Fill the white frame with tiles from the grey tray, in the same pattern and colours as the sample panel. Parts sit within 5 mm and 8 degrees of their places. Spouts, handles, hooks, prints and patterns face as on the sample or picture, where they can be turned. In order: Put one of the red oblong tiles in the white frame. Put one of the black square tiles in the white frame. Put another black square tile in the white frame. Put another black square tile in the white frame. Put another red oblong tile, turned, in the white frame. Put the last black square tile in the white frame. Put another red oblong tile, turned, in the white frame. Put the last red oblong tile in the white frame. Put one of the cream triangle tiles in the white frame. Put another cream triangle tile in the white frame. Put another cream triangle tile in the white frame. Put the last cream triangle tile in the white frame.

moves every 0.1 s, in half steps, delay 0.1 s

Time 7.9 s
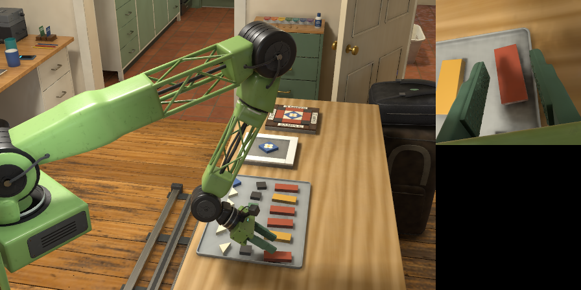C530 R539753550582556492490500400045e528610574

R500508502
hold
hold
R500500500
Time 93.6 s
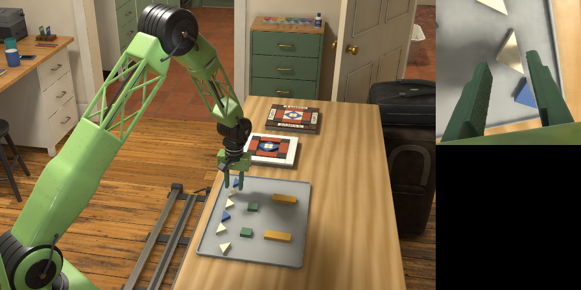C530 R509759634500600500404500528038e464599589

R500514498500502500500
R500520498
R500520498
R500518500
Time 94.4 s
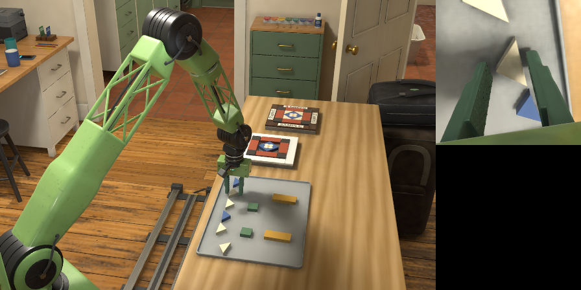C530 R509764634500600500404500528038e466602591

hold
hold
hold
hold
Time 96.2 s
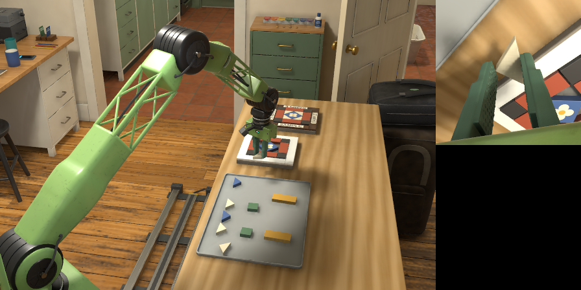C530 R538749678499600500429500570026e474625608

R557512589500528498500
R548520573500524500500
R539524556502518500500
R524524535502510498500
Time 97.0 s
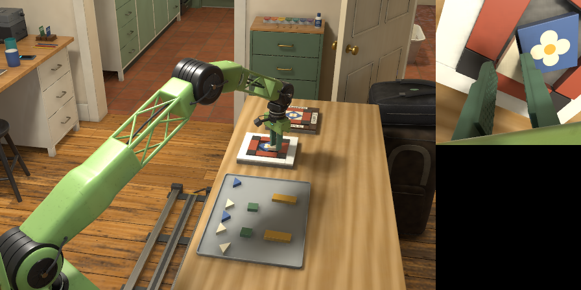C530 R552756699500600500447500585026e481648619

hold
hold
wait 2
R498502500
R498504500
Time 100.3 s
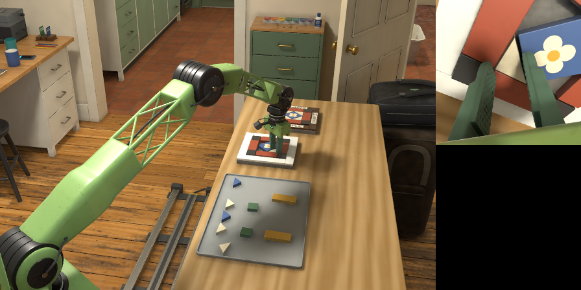C530 R552759699500600500447500585030e481650620

R498464494
R488454467500498500500
R476456435500494500508
R465460410500490500500
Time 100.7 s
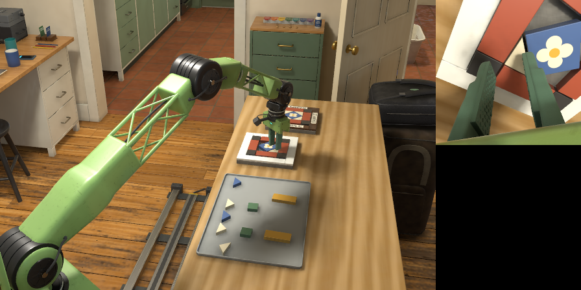C530 R550751692500600500445500584030e479638615

R458472396500488500500
R457484388500488500500
R457488386500486502500
R455490386498486502500
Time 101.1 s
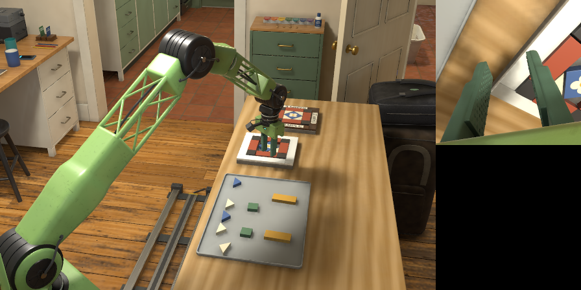C530 R540746669500600501438499578038e474617601

R455494386498488500500
R455494386498488500500
R457496386498488502500
R458500388498488502500
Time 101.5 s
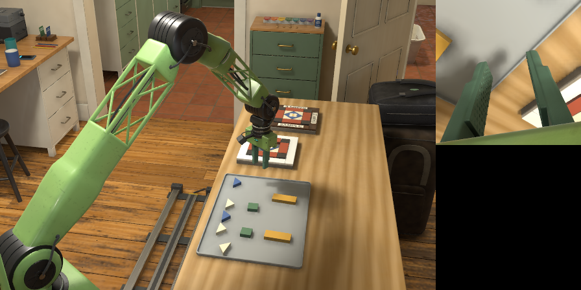C530 R531745644500600500431500572038e469602587

R455502386498486500500
R455502386500486500500
R456502388500488500500
R457506386498488502500
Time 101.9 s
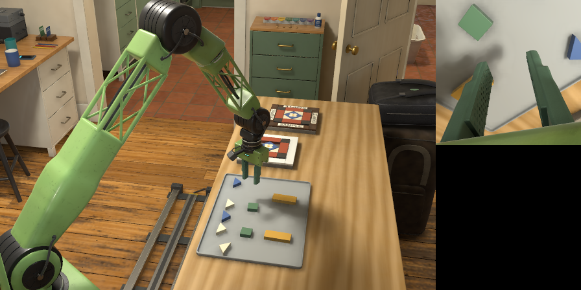C530 R521746619501600501424500565038e466591574

R457508386498488502500
R458508388498488500500
R458510388498486500500
R457514388500486500500
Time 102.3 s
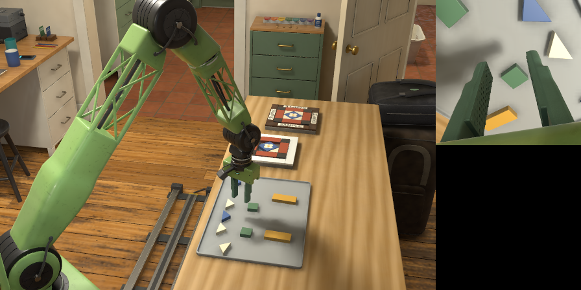C530 R512747595500600500418500557038e464584562

R458518388500488500500
R458518392498488500500
R460524400498488502500
R469528416498492502500
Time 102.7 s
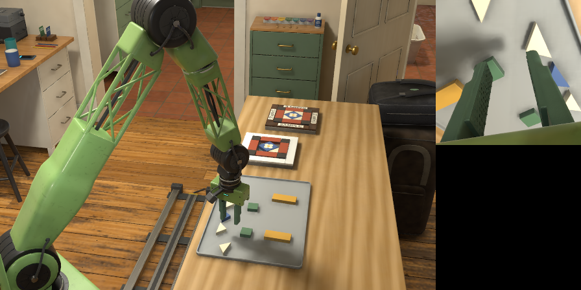C530 R503752572500600501413500549038e466580551

R476530433498494500500
R484530459500496500500
R491526478500498500500
R498514492
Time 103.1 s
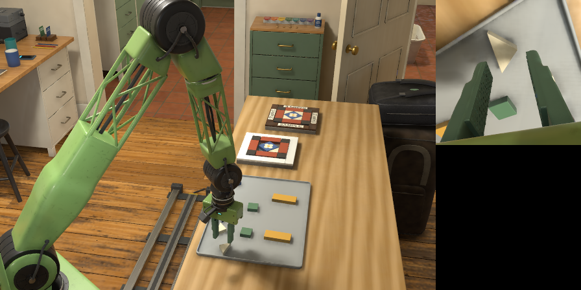C530 R499758561500600500411500546038e472583548

hold
hold
R500508500
R502514500500498500500
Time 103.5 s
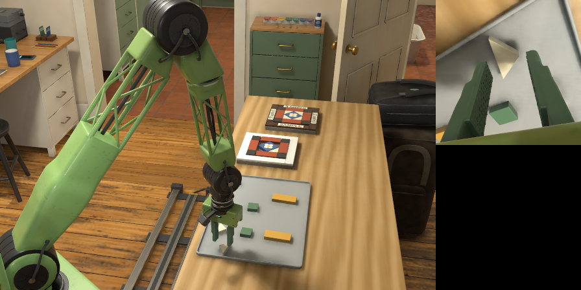C530 R499759561500600500411500546038e473584548

R502520500
R500520500
R500518500
R500512500
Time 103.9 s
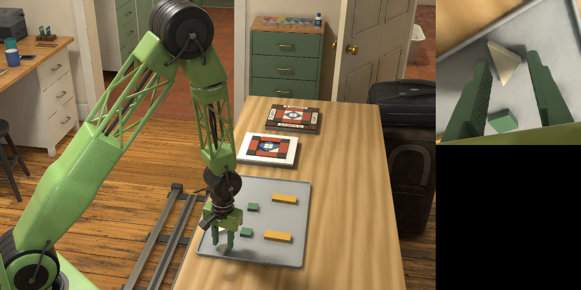C530 R499763561500600500411500545038e476587550

R500506500
hold
R500500500500500500484
hold
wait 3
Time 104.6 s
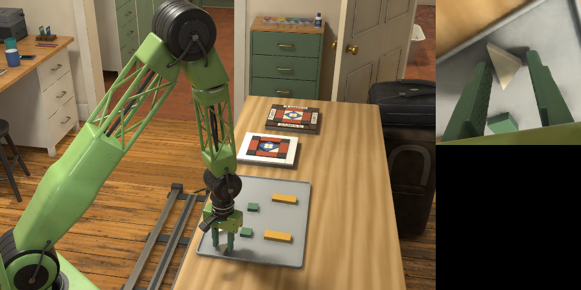C530 R499764561500600500411500545038e477587550

hold
hold
hold
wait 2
R500482500
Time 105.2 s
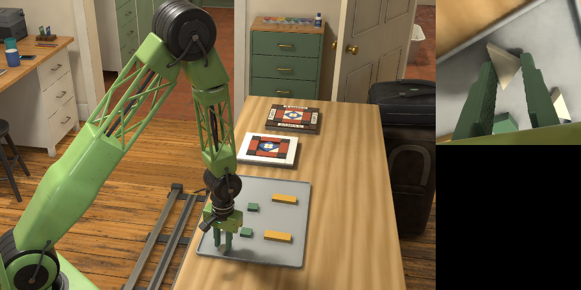C530 R499764561500600500411500545026e477587550

R502464506
R508454534500504500500
R518454567500508500500
R525462595500510500500
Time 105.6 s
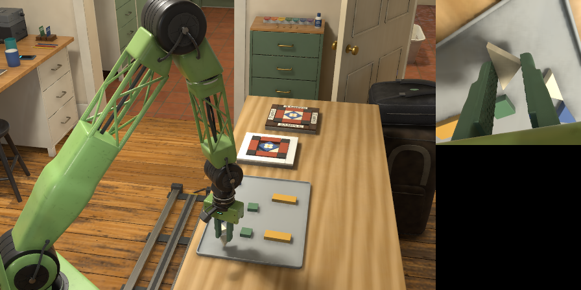C530 R501755568500600500412500548026e469582551

R528470609500510500500
R531480616500510500500
R531482616500512500500
R531484616502512500500
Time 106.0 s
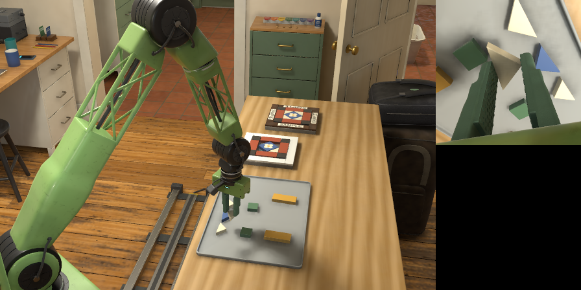C530 R507750593500600499417500555026e464583563

R531488618502512500500
R531490618502512500500
R531492618502512500500
R531492616502512500500
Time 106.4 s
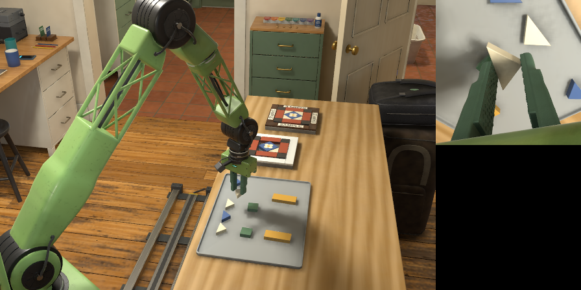C530 R514747618500600500422500563026e463589575

R531494616500512500500
R531496616500510498500
R531498618502510498500
R529498619502512500500
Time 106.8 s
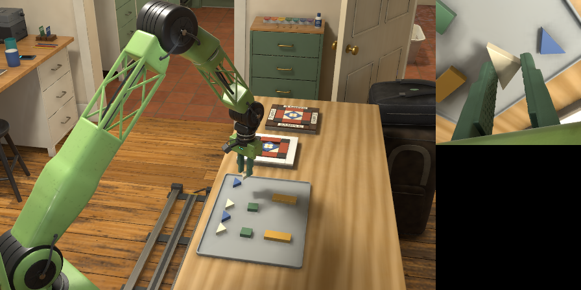C530 R521746644500600499427500569026e464598589

R531500616502512500500
R531502618502512500500
R531502618500512500500
R531504618500512498500
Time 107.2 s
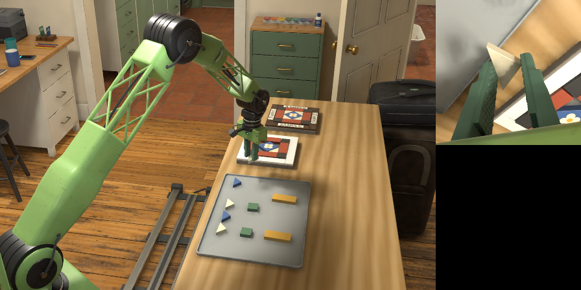C530 R527746670499600499434500575026e467612602

R531506616502512498500
R533508616502512500500
R533512616502510500500
R531518614502510500500
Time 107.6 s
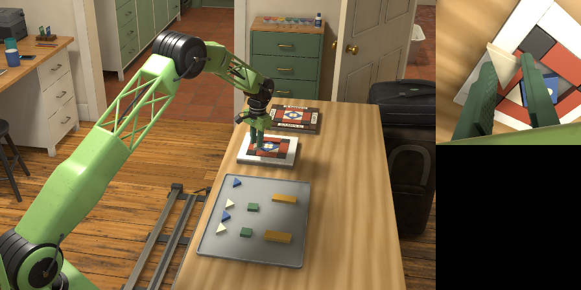C530 R534748695499600499441500581026e470630616

R528520607502510498500
R523526591500510498500
R520528571502508500500
R513526545502504500500
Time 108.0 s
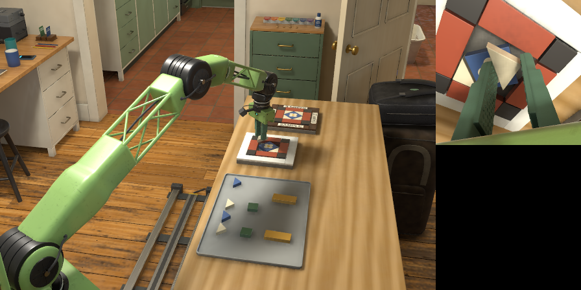C530 R539752715500600500447500585026e473652628

R507524522
R502514508
hold
hold
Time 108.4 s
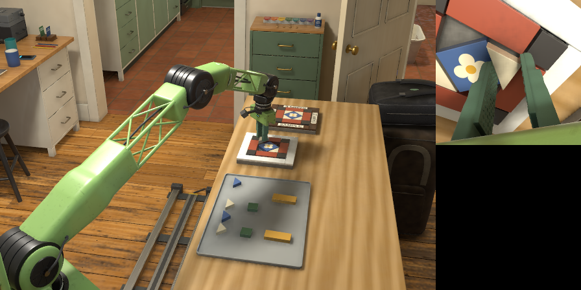C530 R540756718500600500447500585026e474657630

hold
R500500500
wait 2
R500502500
R500504500
R500506500
R500508500
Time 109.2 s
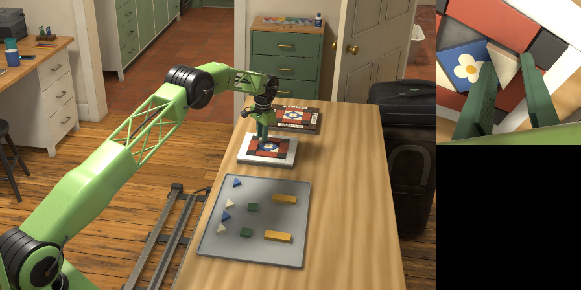C530 R540756718500600500447500585026e474658630

R500508500
R500508500500502500500
R500508500
R500510500
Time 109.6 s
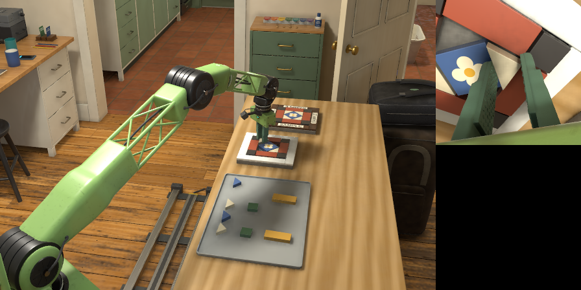C530 R540758718500600500448500585026e474658631

hold
hold
hold
R500500500500500500510
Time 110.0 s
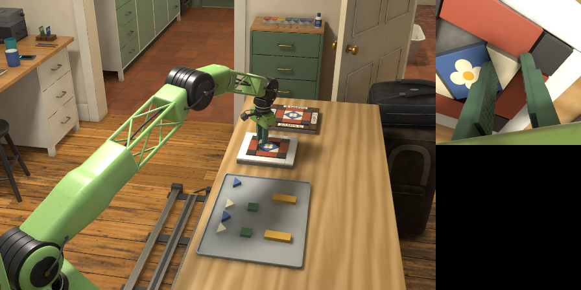C530 R540759718500600500448500585026e474659631

R500500500500500500504
hold
hold
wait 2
R500482500
